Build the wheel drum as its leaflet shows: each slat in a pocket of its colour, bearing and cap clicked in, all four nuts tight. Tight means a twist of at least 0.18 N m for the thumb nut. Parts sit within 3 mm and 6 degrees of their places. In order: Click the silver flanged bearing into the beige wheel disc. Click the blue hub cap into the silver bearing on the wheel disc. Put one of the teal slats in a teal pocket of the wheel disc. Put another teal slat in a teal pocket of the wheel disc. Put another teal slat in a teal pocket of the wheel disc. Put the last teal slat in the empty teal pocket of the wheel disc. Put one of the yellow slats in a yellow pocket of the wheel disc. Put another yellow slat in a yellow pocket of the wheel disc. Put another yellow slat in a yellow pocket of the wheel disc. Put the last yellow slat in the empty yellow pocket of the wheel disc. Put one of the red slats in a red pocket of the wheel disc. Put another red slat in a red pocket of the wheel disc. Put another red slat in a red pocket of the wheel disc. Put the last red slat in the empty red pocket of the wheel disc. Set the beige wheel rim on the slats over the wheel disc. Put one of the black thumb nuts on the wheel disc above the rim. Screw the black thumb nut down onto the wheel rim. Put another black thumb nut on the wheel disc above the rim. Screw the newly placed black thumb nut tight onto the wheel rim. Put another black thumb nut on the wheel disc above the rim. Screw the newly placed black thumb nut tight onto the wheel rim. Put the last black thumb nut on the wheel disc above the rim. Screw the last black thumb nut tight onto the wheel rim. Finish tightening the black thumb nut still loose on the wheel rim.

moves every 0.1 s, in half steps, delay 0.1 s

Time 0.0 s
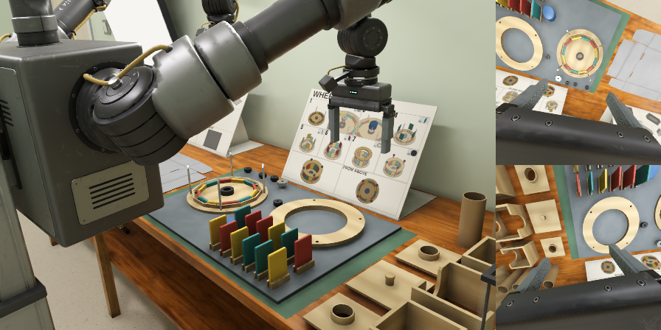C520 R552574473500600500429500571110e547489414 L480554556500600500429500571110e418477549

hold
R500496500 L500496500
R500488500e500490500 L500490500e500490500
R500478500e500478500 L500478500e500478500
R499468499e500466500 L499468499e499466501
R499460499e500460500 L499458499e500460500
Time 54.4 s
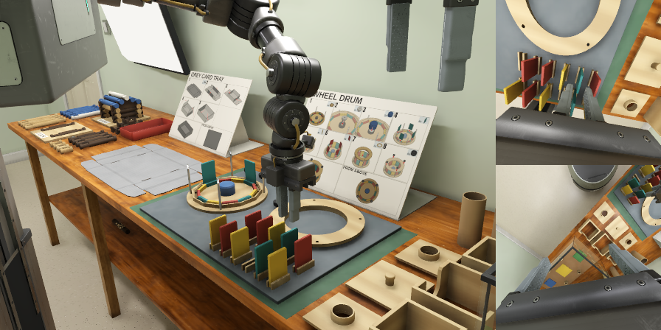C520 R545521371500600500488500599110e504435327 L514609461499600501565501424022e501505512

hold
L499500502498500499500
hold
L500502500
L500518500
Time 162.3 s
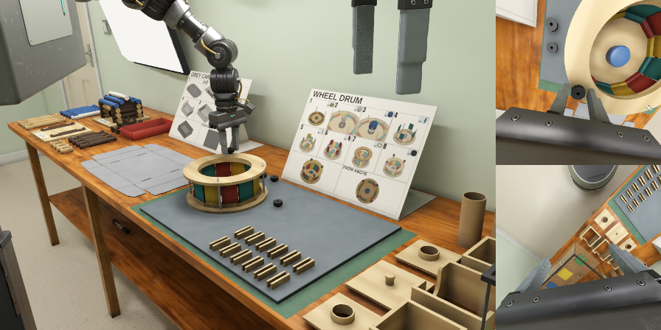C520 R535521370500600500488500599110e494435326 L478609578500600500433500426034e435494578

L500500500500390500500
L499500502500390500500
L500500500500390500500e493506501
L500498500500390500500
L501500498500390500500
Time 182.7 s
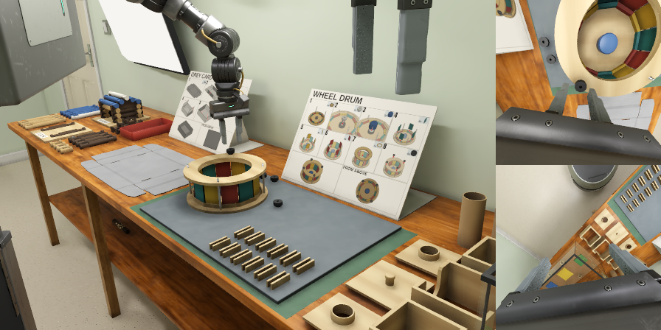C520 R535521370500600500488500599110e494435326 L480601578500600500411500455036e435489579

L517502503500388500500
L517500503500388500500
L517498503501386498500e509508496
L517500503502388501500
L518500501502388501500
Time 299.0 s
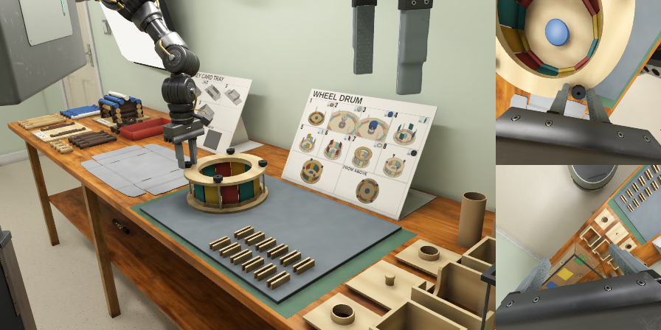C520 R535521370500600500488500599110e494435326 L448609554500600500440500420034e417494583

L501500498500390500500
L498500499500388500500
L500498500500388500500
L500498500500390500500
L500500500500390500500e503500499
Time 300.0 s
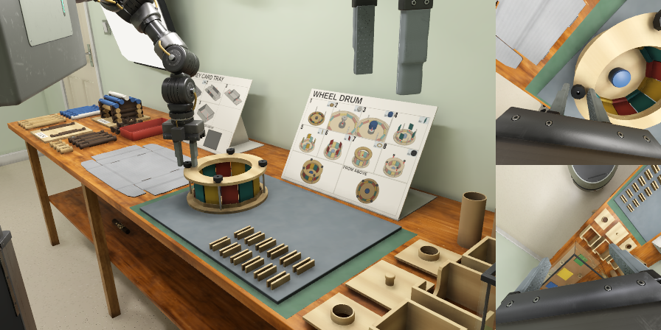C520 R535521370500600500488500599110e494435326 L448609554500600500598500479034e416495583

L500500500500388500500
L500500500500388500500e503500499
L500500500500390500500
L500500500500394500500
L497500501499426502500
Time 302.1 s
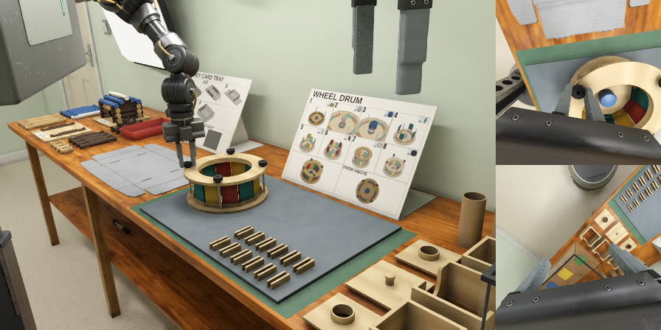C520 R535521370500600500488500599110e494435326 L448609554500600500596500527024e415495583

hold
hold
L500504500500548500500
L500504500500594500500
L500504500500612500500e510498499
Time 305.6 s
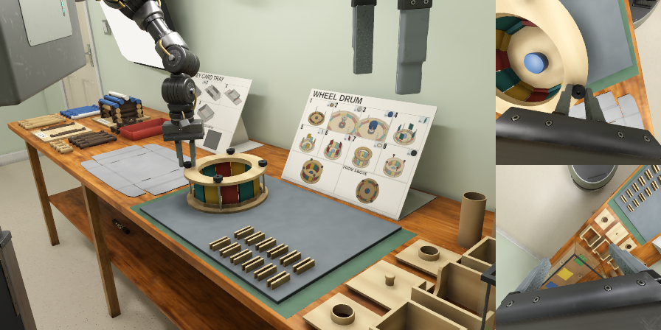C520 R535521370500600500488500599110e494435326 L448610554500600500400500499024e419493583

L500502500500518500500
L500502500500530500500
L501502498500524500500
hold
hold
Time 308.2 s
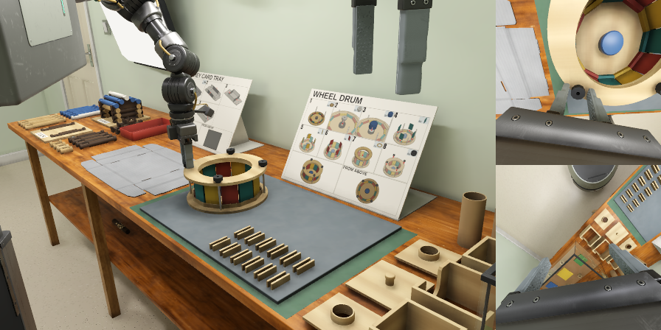C520 R535521370500600500488500599110e494435326 L448609554500600500549500413034e417494583

L500500500502432501500
L500500500500474500500
hold
hold
L500500500500504500500
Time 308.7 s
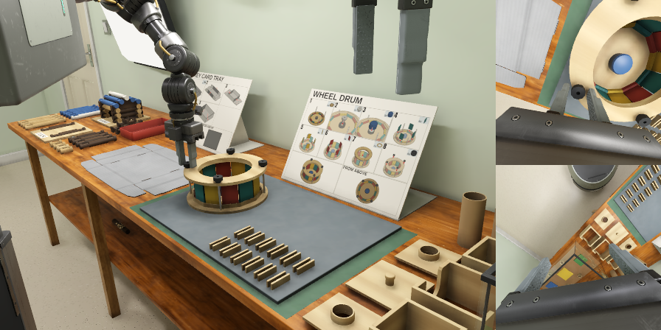C520 R535521370500600500488500599110e494435326 L448609554500600500580500439034e416495583

L500500500500508500500
L500500500500510500500
L500500500500510500500
hold
hold
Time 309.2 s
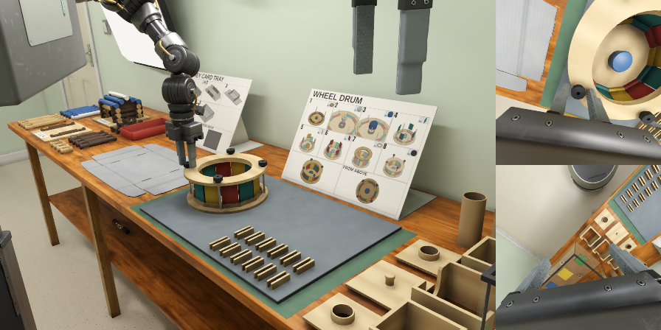C520 R535521370500600500488500599110e494435326 L448609554500600500575500434034e416495583

hold
L500498500500500500466
hold
hold
hold
hold
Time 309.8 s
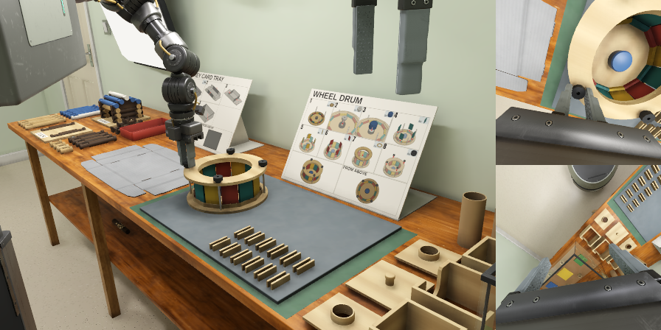C520 R535521370500600500488500599110e494435326 L448609554500600500575500434024e416494583

hold
L500502500500508500500
L500504500500518500500
L500504500500534500500
L500504500500550500500
L500504500500546500500
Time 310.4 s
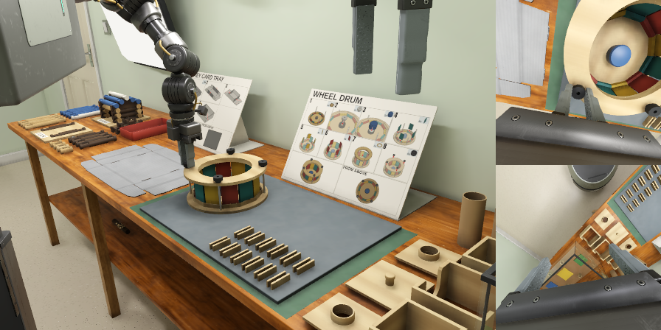C520 R535521370500600500488500599110e494435326 L448609554500600500563500422024e416495583

L500504500500526500500
hold
hold
L500504500500526500500e507496499
L500504500500552500500
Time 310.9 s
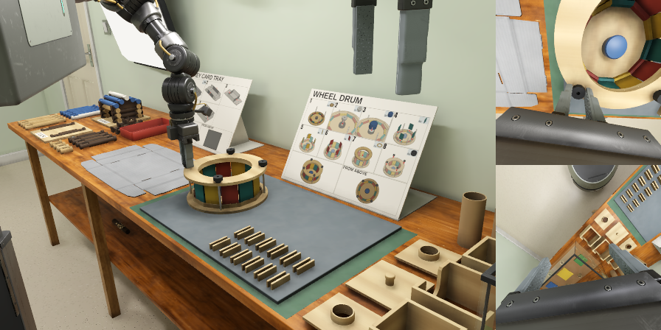C520 R535521370500600500488500599110e494435326 L448609554500600500548500412024e416495583

L500504500500562500500
L500504500500560500500
L500504500500540500500
hold
hold
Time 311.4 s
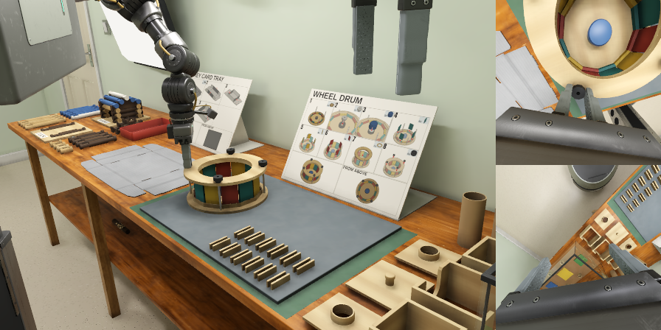C520 R535521370500600500488500599110e494435326 L448609554500600500508500400024e417494583

hold
L500504500500504500512
hold
hold
hold
L498488499500500500500
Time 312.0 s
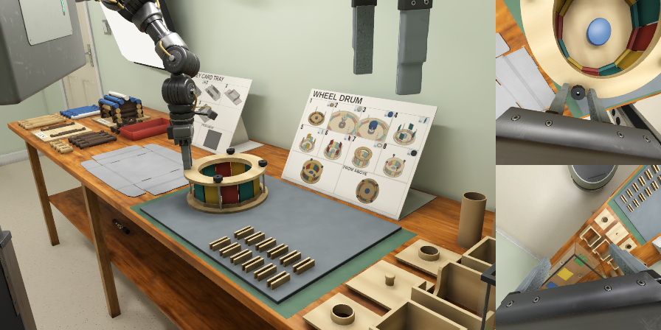C520 R535521370500600500488500599110e494435326 L448610554500600500506500400036e417494583

L498468499
L505460503500478500500
L514468512500440500500
L523480520500410500500
L527492522500396500500
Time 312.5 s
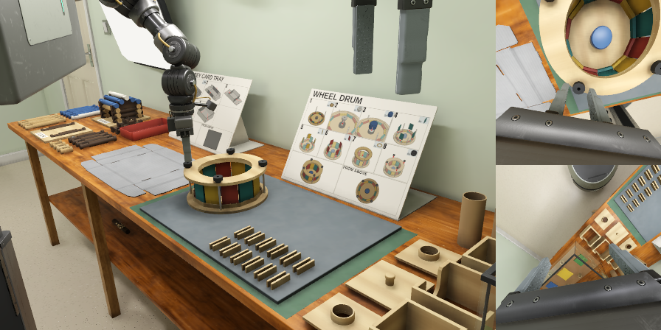C520 R535521370500600500488500599110e494435326 L449603555500600500525500403036e415491584

L529500523500392500500e514498499
L527502522500390500500
L529502523500388500500
L527502522500388500500
L527502522500388500500
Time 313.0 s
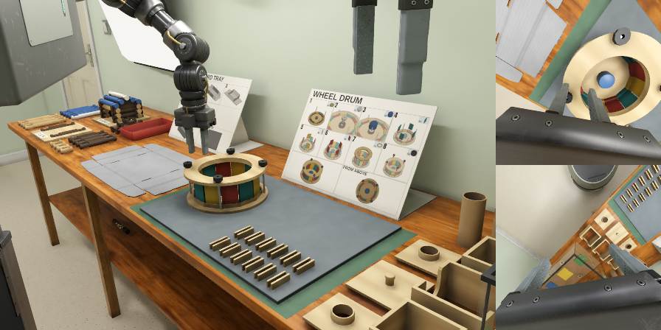C520 R535521370500600500488500599110e494435326 L457603561500600500594500467036e417491584

L527502522500388500500
L527504522500388500500e518502496
L529502523500390500500
L529502523500390500500
L527502522502388501500
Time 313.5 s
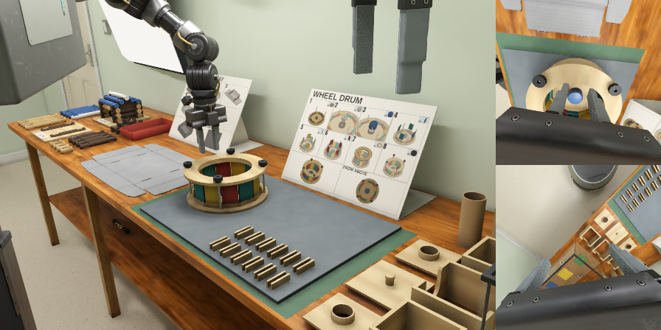C520 R535521370500600500488500599110e494435326 L464603567500600500578500562036e421492583

L527502522500388500500
L527502522500390500500
L527502522500390500500
L527502522500390500500e522510494
L526502523502390501500e522506494
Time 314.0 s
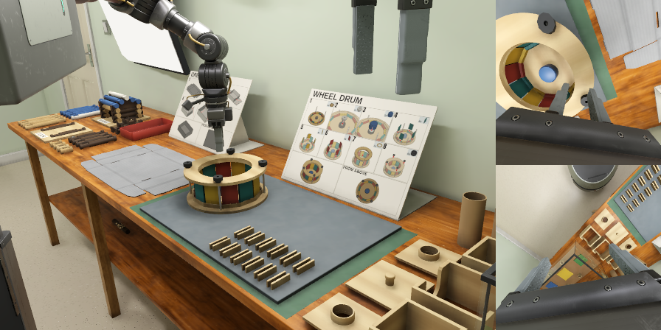C520 R535521370500600500488500599110e494435326 L471604572500600500488500599036e424496581

L529500523500390500500
L524502518500406500500
L516502513500430500500
L510500508501456498500
L504500505
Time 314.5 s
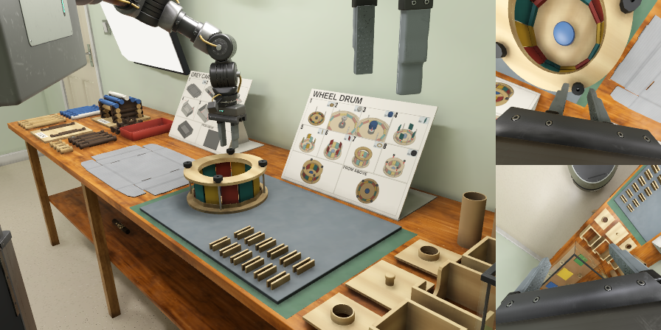C520 R535521370500600500488500599110e494435326 L477604578500600499416500554036e428498580

L502500501500496500500
hold
hold
L500508500
L498518499502498501500
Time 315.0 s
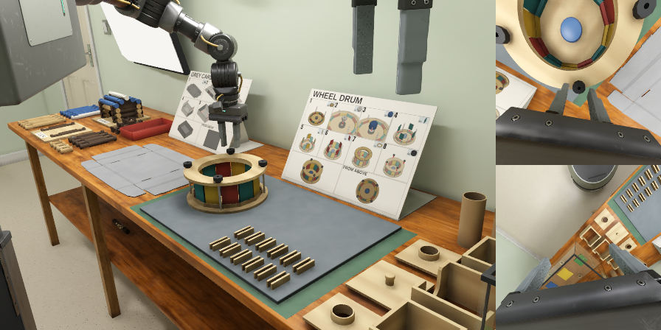C520 R535521370500600500488500599110e494435326 L478605578500600500412500547036e429499580

L497522501
L497522501500498500500
L498514499
hold
hold
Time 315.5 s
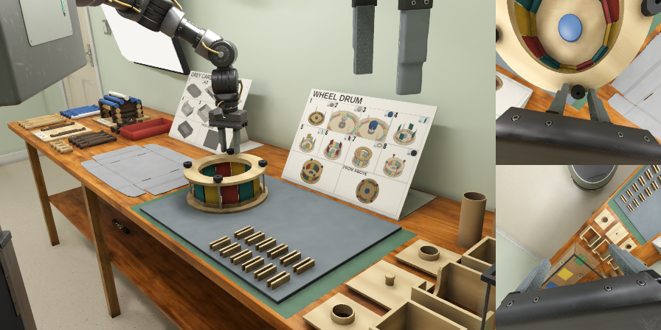C520 R535521370500600500488500599110e494435326 L478609578500600500411500546036e430501579

L500500500500500500464
hold
hold
hold
L500500500500502500500
L500502500500512500500
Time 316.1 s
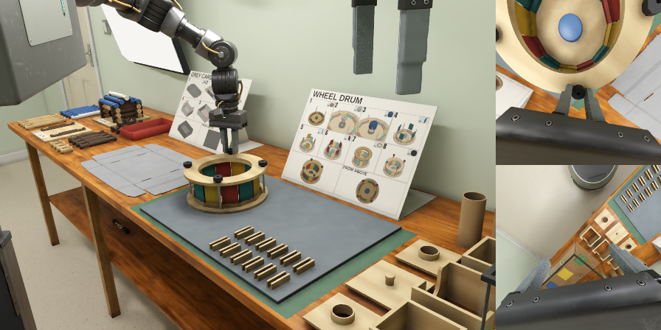C520 R535521370500600500488500599110e494435326 L478609578500600500411500546024e430501579

L500502500500526500500
L500504500500556500500
L500504500500582500500e507490499
L500504500500596500500
L500504500500598500500
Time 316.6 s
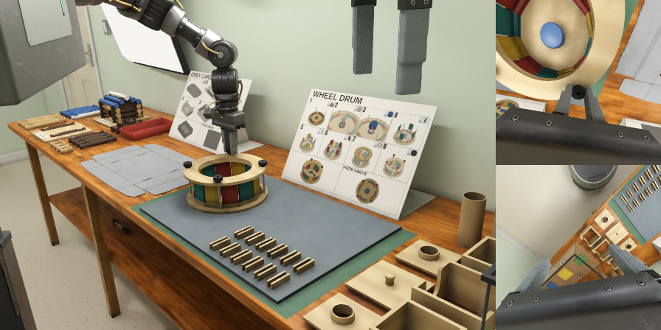C520 R535521370500600500488500599110e494435326 L478609578500600500441500581024e431500578

L500502500500600500500
L500502500500600500500e512488500
L500502500500600500500
L501502498500600500500
L501502498498600499500
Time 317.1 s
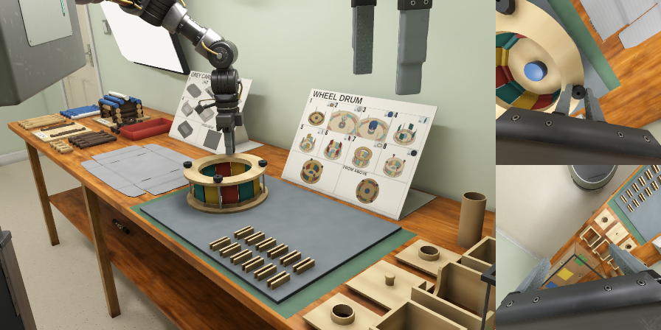C520 R535521370500600500488500599110e494435326 L478609578500600500526500596024e433498578

L501502498498600499500
L501502498500598500500
L501502498500598500500e513488498
L501502498500598500500
L501502498500592500500
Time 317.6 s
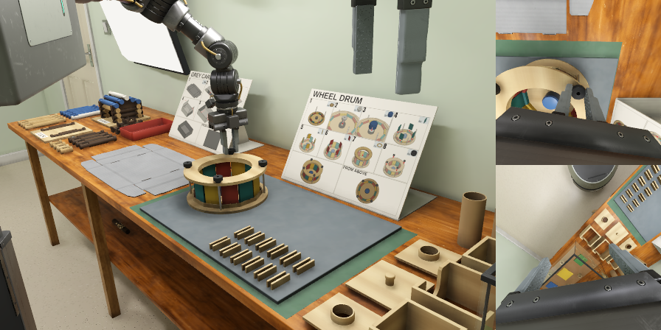C520 R535521370500600500488500599110e494435326 L478609578500600500592500539024e435495578

L499502497500560500500
hold
hold
hold
L501502498499542502500
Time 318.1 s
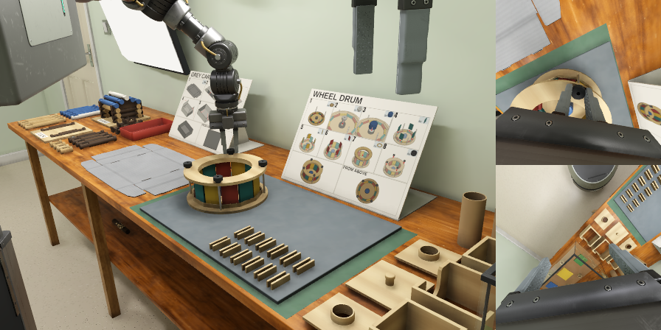C520 R535521370500600500488500599110e494435326 L478609578500600500600500505024e436494578

L501502498499578502500
L499502497500562500500
hold
L499502497500504500500
hold
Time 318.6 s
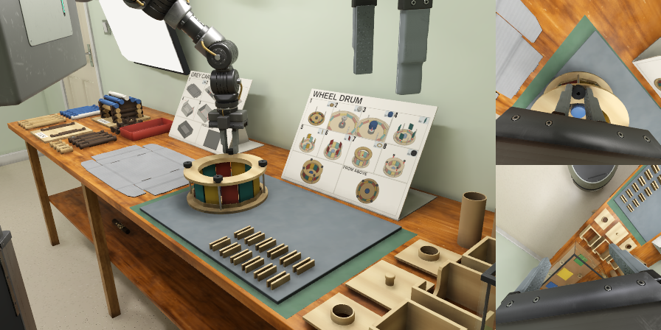C520 R535521370500600500488500599110e494435326 L478610578500600500594500467024e436493578

hold
L499502497500544500500
L499502497500584500500e500506500
L499502497500566500500
L498502499500526500500
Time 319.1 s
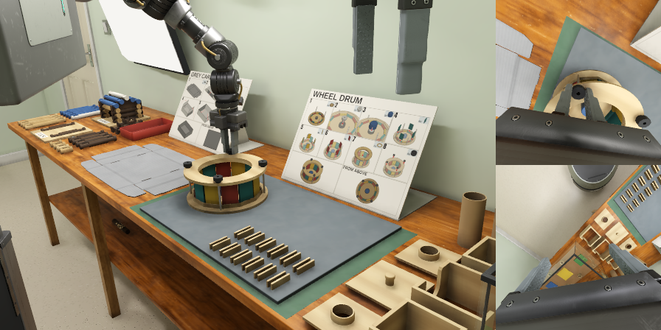C520 R535521370500600500488500599110e494435326 L478610578500600500576500435024e437493578

hold
hold
L499502497500540500500
L499502497499576502500e498504499
L498502499499560502500
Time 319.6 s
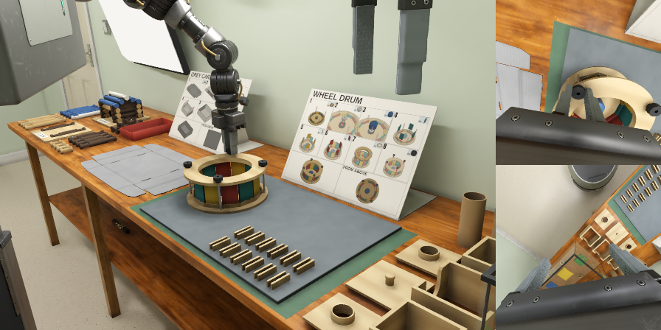C520 R535521370500600500488500599110e494435326 L478610578500600500559500419024e437493578

L498502499500522500500
hold
hold
L498502499500546500500
L498502499500586500500e500502500
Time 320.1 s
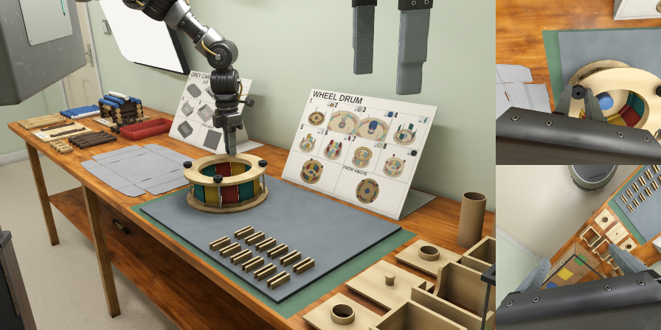C520 R535521370500600500488500599110e494435326 L478610578500600500540500408024e436494578

L498502499500566500500
L498502499499526502500
hold
hold
L498502499500516500500
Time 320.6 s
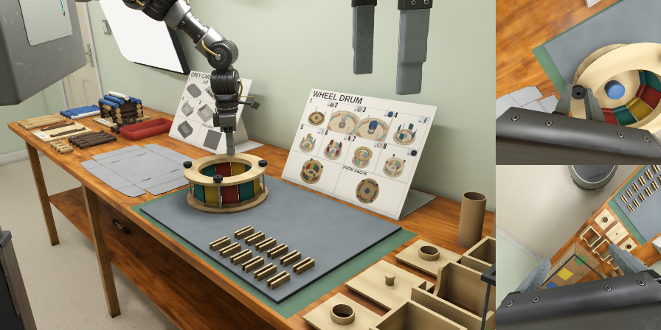C520 R535521370500600500488500599110e494435326 L478610578500600500503500400024e436494578

L498502499500530500500
L498502499500524500500
hold
hold
L498502499500502500512
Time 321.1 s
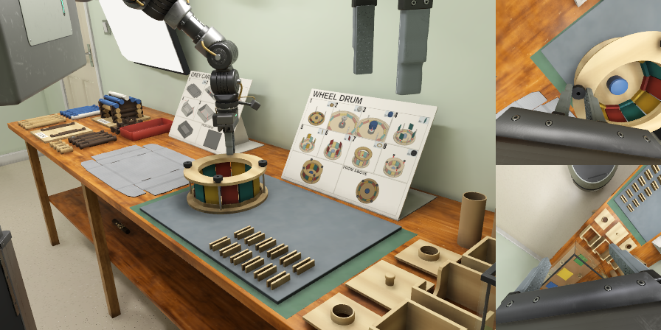C520 R535521370500600500488500599110e494435326 L478610578500600500489500401024e436494578

hold
hold
hold
L500496500
L500480500
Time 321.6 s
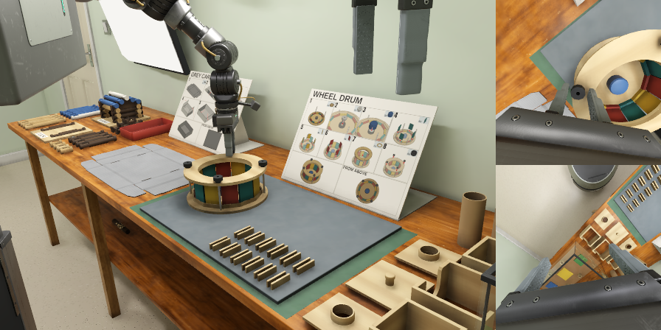C520 R535521370500600500488500599110e494435326 L478610578500600500488500401036e436494578

L505464496
L526462469500496500500
L546474441499492502500
L562490420499490502500
L568502414500490500500
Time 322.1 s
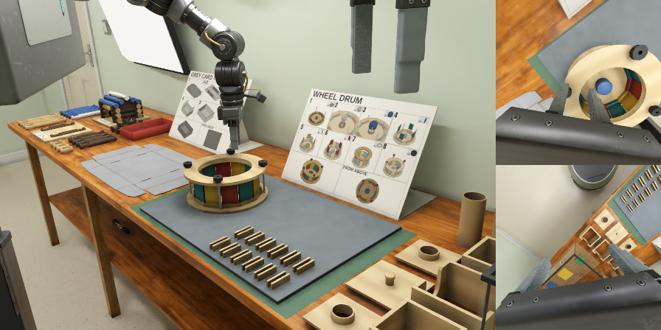C520 R535521370500600500488500599110e494435326 L484603570500600500492500400036e438491578

L570508411500490500500
L564508417500488500500
L550504434500490500500
L535502453500494500500
L517502477
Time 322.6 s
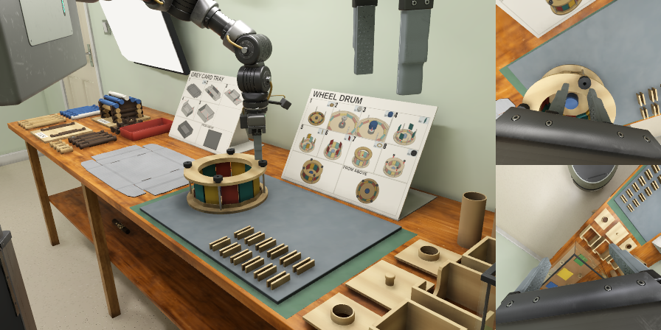C520 R535521370500600500488500599110e494435326 L500604550500600500501500400036e455495568

hold
hold
hold
hold
L502510501500496500500
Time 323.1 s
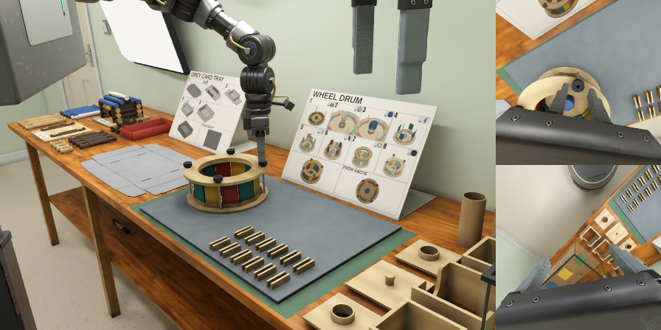C520 R535521370500600500488500599110e494435326 L501604548500600500502500400036e458496566

L502518501500494500500
L503524504500492500500
L503522504500492500500
hold
L500504500
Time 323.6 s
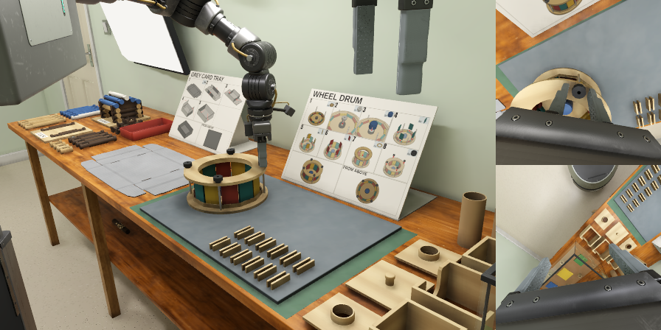C520 R535521370500600500488500599110e494435326 L502609548499600500507500400036e458499564

hold
L500500500501500498464
hold
hold
hold
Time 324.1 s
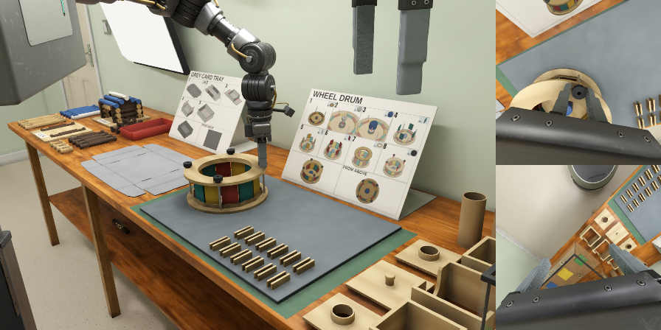C520 R535521370500600500488500599110e494435326 L502609548500600500507500400024e458499564

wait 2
L500500500500506500500
L500502500500516500500
L500504500500522500500e506492497
L500504500500518500500
L500504500500512500500
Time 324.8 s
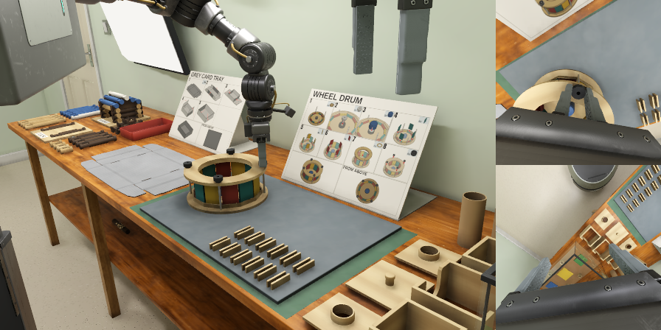C520 R535521370500600500488500599110e494435326 L502609548500600500499500400024e459498564

hold
hold
L498504499500518500500
L498504499500532500500
L500504500500526500500
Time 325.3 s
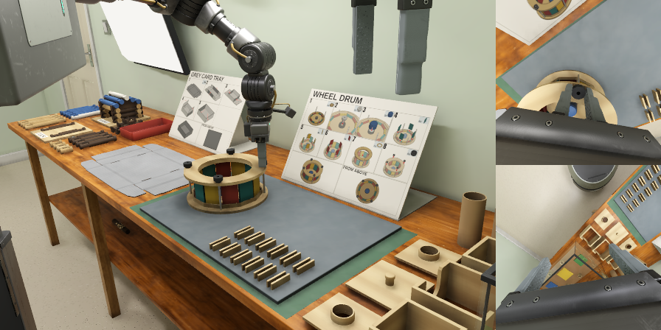C520 R535521370500600500488500599110e494435326 L502609548500600500490500400024e459498564

hold
hold
hold
L500504500500502500512
hold
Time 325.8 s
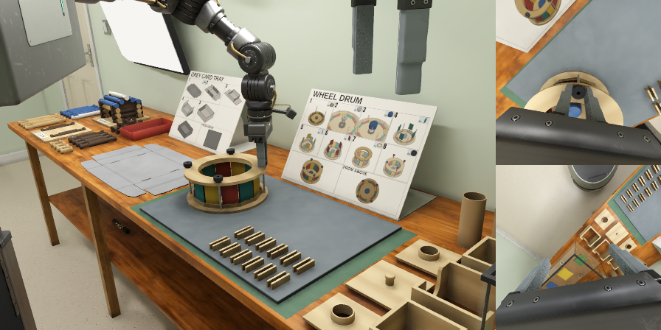C520 R535521370500600500488500599110e494435326 L502609548500600500480500402024e460497564

hold
hold
L498496499
L498482499
L495468502
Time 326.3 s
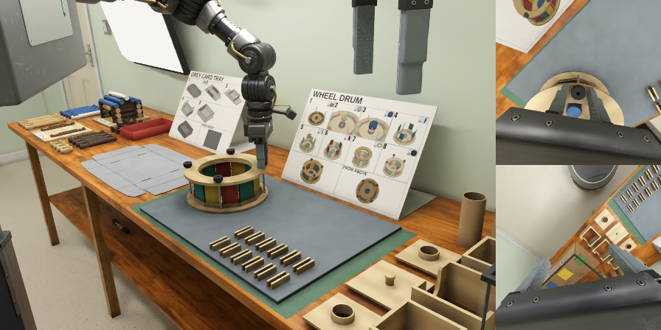C520 R535521370500600500488500599110e494435326 L502609548500600500479500402036e460497564

L470464504500494500500
L442468506500490500500
L415482510499486502500
L403496510499484502500
L397504512500482500500
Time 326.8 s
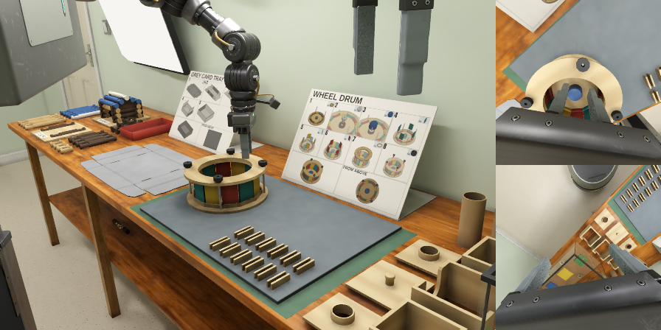C520 R535521370500600500488500599110e494435326 L489602550500600500487500401036e450492571

L400504511500482500500e426496534
L398504510500482500500e425490532
L400504511500482500500
L400504511499482502500
L405506511499484502500
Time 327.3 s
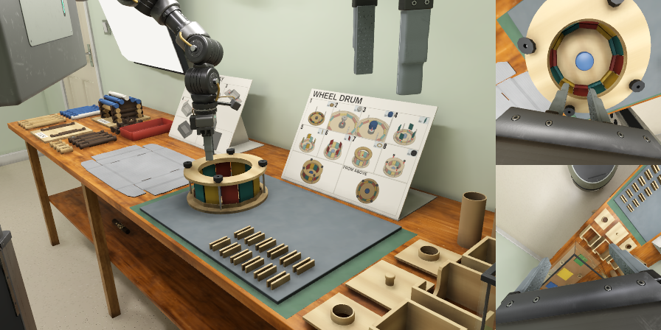C520 R535521370500600500488500599110e494435326 L462604553500600500504500400036e430491581

L427504508500488500500
L451502505500492500500
L477500504500496500500
L493500501
hold
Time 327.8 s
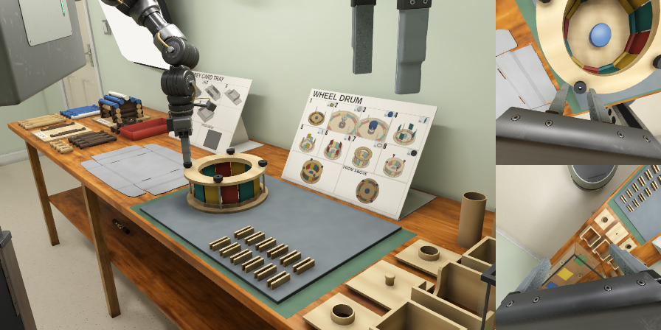C520 R535521370500600500488500599110e494435326 L448604555500600500512500401036e416490584

hold
L501510498500502500500
L499520497500504500500
L500524496500506500500
L500522496500506500500
